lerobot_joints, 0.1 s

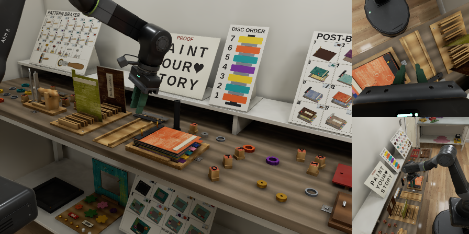R joints 17 42 75 14 73 4, 542 -162 114, -9 26 -96, 45 87 20, 27. Torso joints 458. Base. Camera -243 -716 462, 82 43 -37, 47 -88 2
{"j1.pos": 17.1, "j2.pos": 42.1, "j3.pos": 74.8, "j4.pos": 13.7, "j5.pos": 73.0, "j6.pos": 3.7, "grip.pos": 24, "t1.pos": 457.9, "forward.pos": 0.0, "left.pos": 0.0, "turn_left.pos": 0.0}

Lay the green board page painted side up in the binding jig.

{"j1.pos": 18.1, "j2.pos": 42.7, "j3.pos": 72.3, "j4.pos": 22.8, "j5.pos": 79.5, "j6.pos": 13.8, "grip.pos": 24, "t1.pos": 458.0, "forward.pos": -0.1, "left.pos": 0.1, "turn_left.pos": 0.0}
